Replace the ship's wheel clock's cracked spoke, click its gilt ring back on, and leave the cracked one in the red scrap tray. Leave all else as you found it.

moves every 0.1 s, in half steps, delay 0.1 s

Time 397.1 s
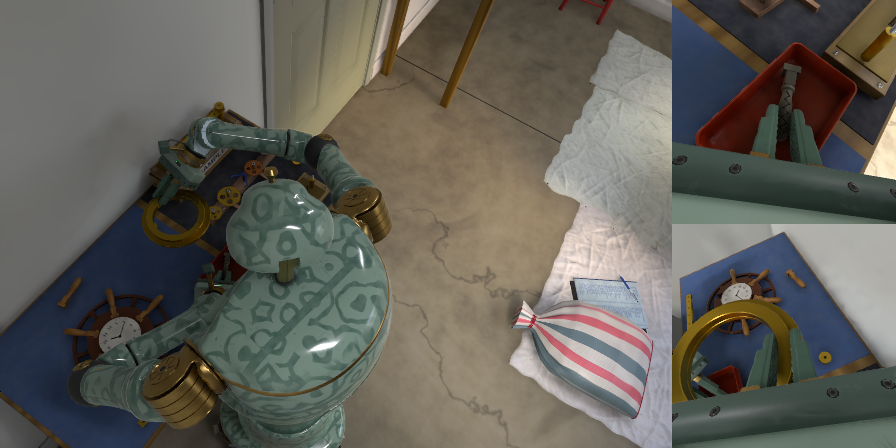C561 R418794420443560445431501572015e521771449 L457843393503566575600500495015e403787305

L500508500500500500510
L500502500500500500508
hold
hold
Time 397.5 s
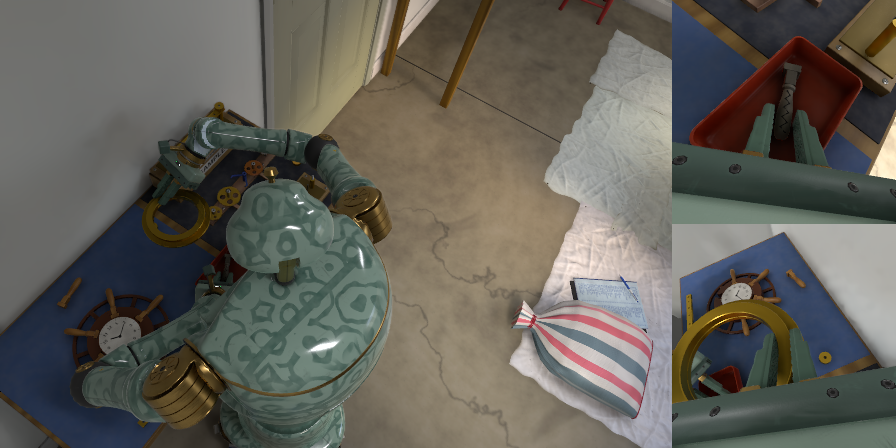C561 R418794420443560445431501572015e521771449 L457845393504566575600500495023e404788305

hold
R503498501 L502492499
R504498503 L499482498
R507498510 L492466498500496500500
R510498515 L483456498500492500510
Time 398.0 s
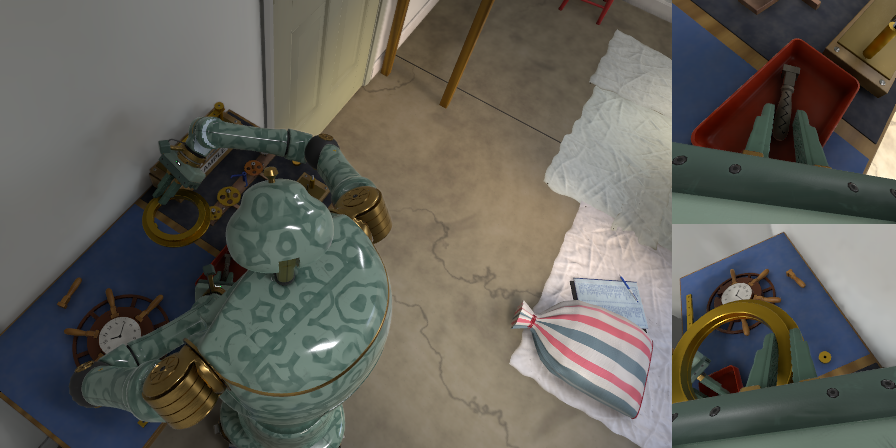C561 R418794420443560445431501572015e521771449 L457843393504566575600500495023e404787305

R512498518 L464458497502482499500
R515500519 L443468495503474501500e484486483
R516500521 L427480491503466501500
R516498521 L420488491504462500500
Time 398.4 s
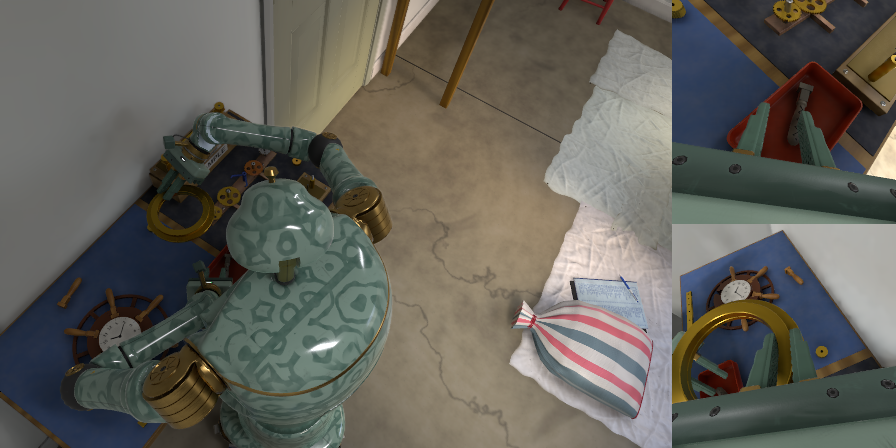C561 R420794424443560445431501572015e524770450 L450835392495565576600500507033e400784302

R514498517 L416490488504460500500
R513500516 L416492488503460501500
R508500511 L414492487503460501500e494494485
R504498507 L416492488504460500500e492492489
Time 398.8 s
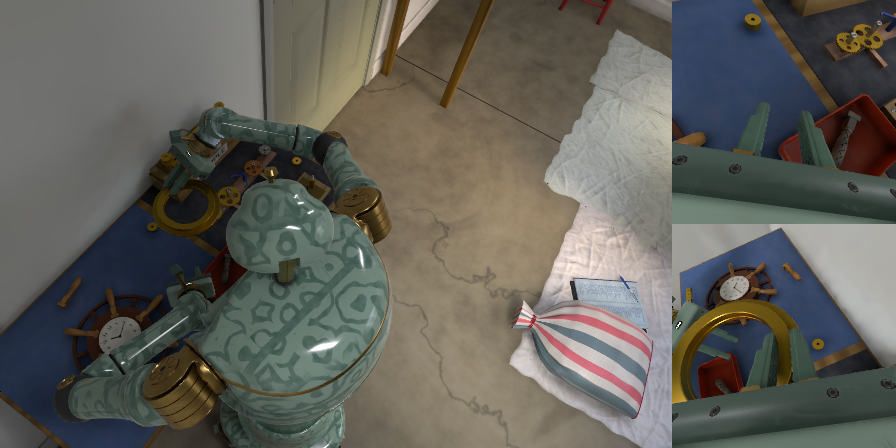C561 R423794428443560445431501572015e526770451 L432833389473563573594499535033e399784296

L416490488504460500500
L417490485503460501500
L415490485503460501500
L417492485504460500534
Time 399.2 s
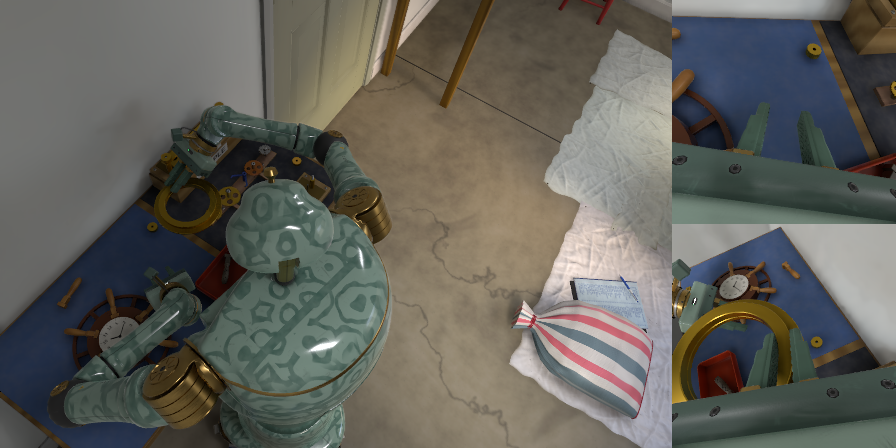C561 R424793429443561445431501572015e527769451 L414831386453562564579497561033e398782294

L420492486503460501500e494492506
L427494487502462499500e493490513
R502500499 L436496491501462497500
L443502492500460496500
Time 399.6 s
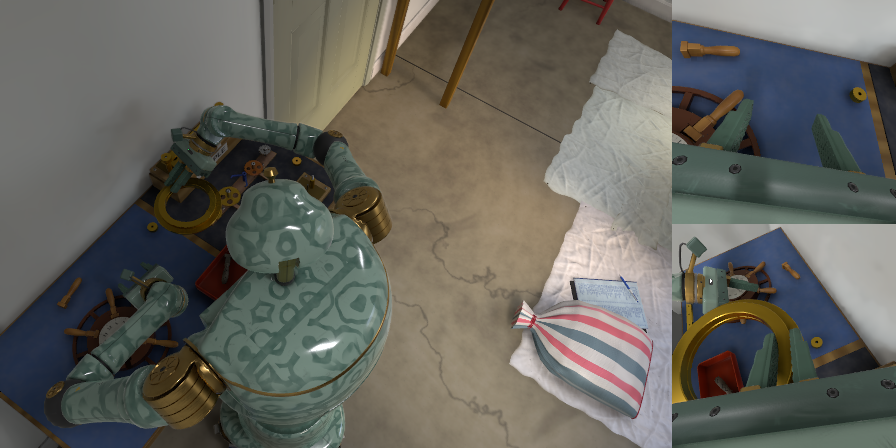C561 R424793429443560445431501572015e527769451 L397829383437561549559495581067e397781294

L452502494499460494500
L457502496499462494500
L457504496498462492500e502496538
L457504496498462492500e502494538
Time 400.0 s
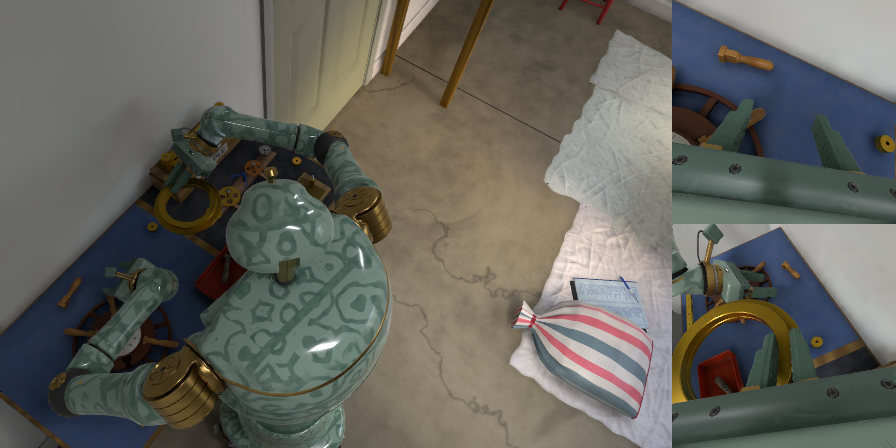C561 R424794429443561445431501572015e527769451 L386830382429564529533493594067e397781300

L458504498499462494500e508500536
L458502498499460494500e518512533
L460502497498462492500e524522532
L460504494498462492500e529522532
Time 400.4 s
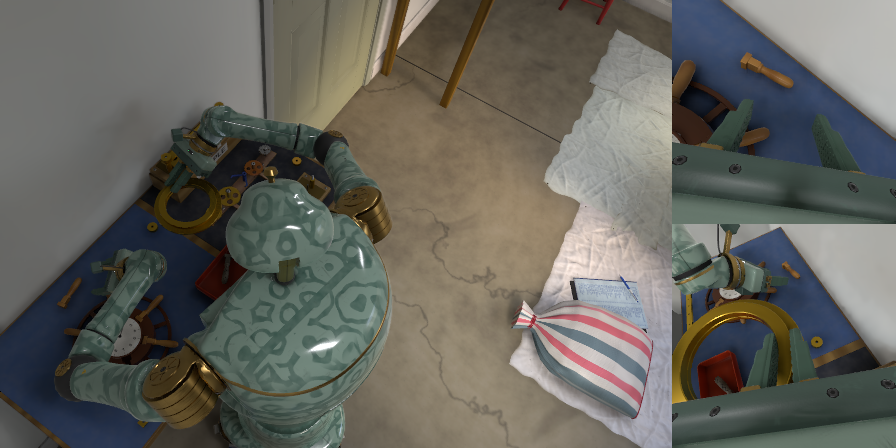C561 R424794429443560445431501572015e527769451 L376831381427568507504493600067e399782308

L460506494499462494500e527516538
L460502497499462494500e524508544
L461504496499462494500e522504549
L462504498499462494500
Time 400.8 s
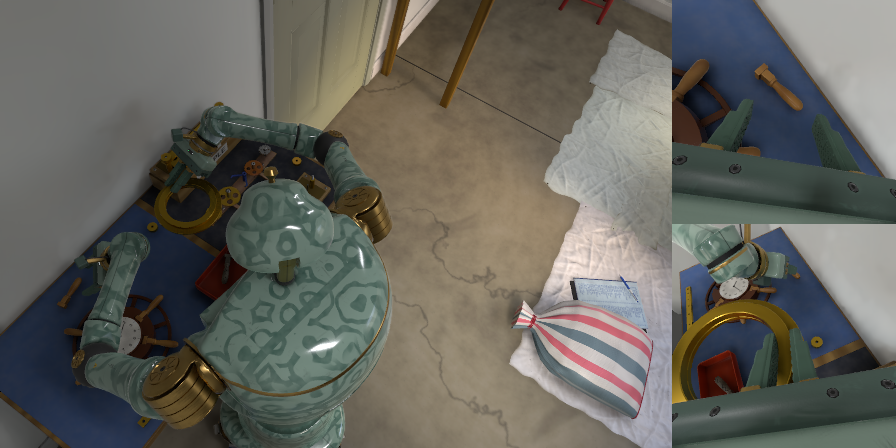C561 R424794429443561445431501572015e527769451 L367832380433573486475495597067e405785316

L462504498499462494500
L463506499499466494500
L474514498498474496500e525490550
L483522498499482498500
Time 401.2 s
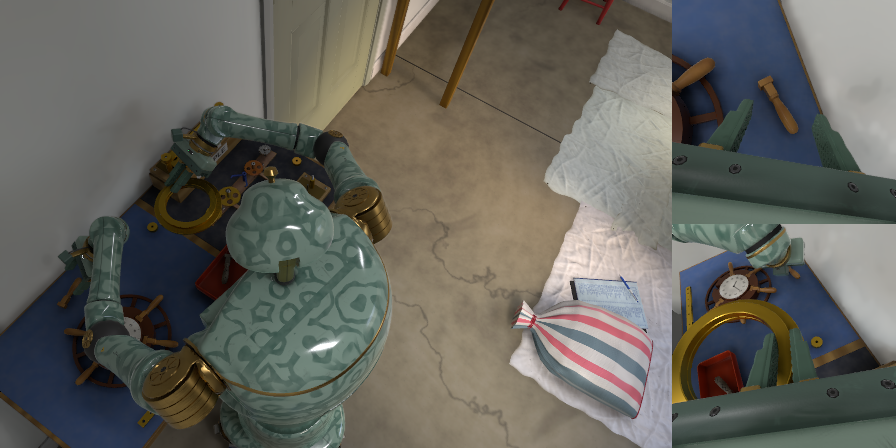C561 R424794429443561445431501572015e527769451 L359834379443576468449498586067e408782327

L492522498500490500500
L497514499
L500506500
hold
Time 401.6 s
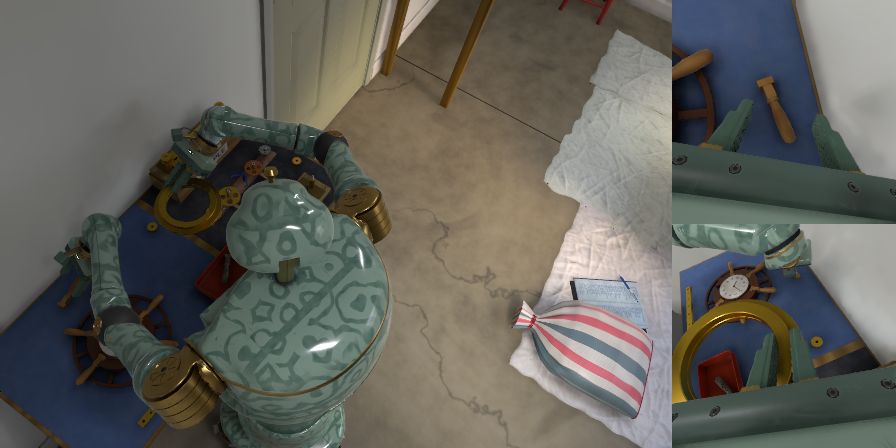C561 R424794429443560445431501572015e527769451 L357838379448576462441500581067e412782334

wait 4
R502498499
hold
hold
L501502497
L503510496
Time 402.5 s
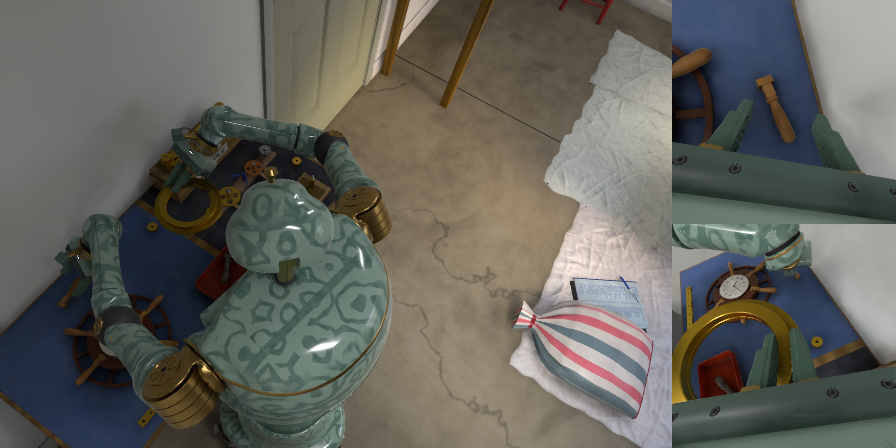C561 R424794429443560445431501572015e527769451 L357839379447576463441499581067e412782334

L502520495501500497500
L502528495
L503528496500498500500
L505522497500498500474
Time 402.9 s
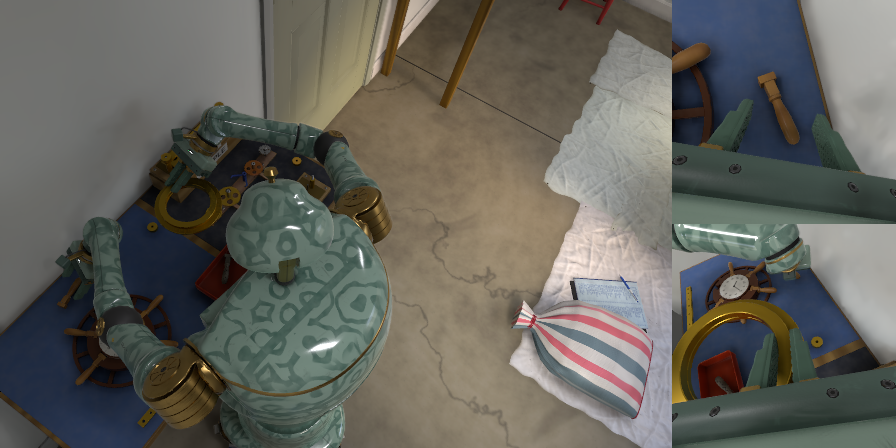C561 R424794429443560445431501572015e527769451 L357843378448577463441500581067e414783334

L508510494
R501498497 L510504490
L513502486
L515500485
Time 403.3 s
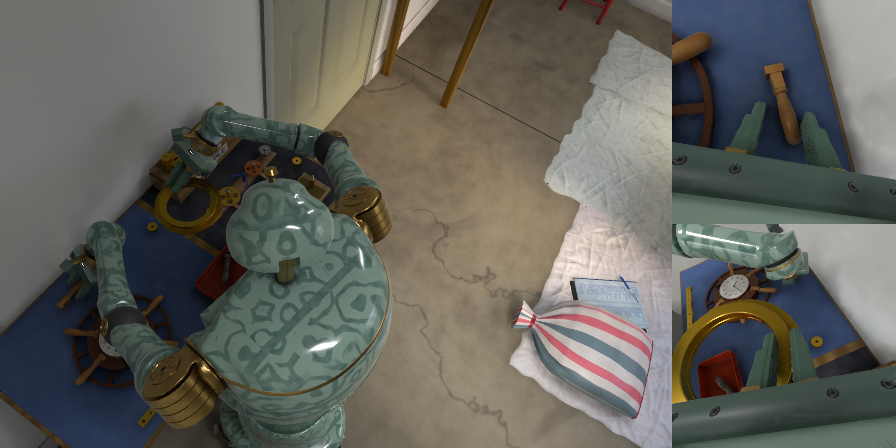C561 R424793429443560444431501572015e527769451 L359846377449577462441500581041e415784334

L511498487
L510500493
hold
hold
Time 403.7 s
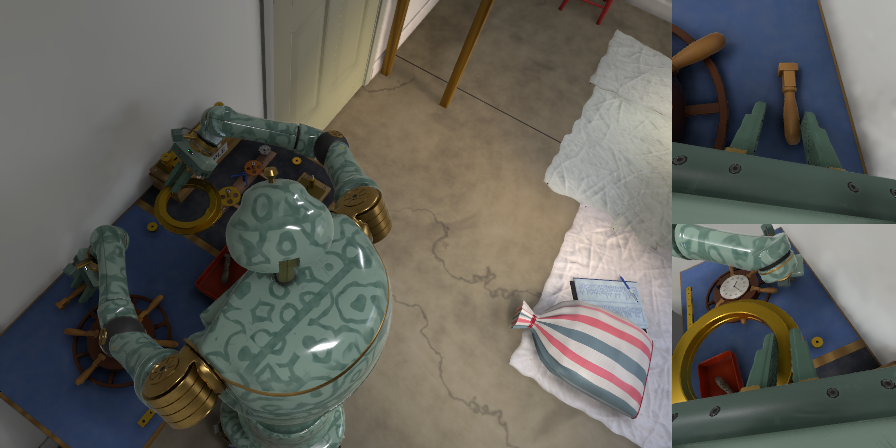C561 R424793429443560445431501572015e527769451 L361846375449577462441500581041e415787330

L499498498500500500460
hold
hold
hold
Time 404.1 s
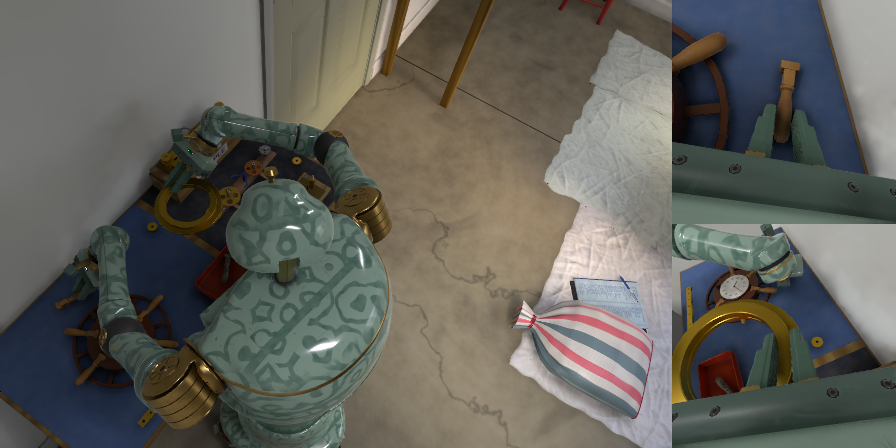C561 R424793429443560445431501572015e527769451 L361846375449577462441500581016e414787329

hold
L500494500
L502486499
L502472499500502500500
L503460496498504501500
